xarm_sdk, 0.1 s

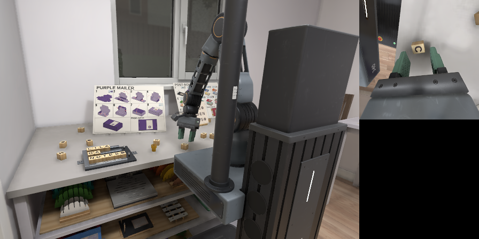R 308 65 793, -10 19 -98, 88 48 0, 47. Base. Camera -454 525 1119, 85 -47 -26, -48 -88 3
arm.set_servo_cartesian([307.9, 64.6, 793.3, 179.8, -12.1, 118.5])
arm.set_gripper_position(427)
base.move(0.0, 0.0, 0.0)

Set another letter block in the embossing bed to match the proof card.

arm.set_servo_cartesian([306.9, 64.7, 785.2, 180.0, -12.2, 119.0])
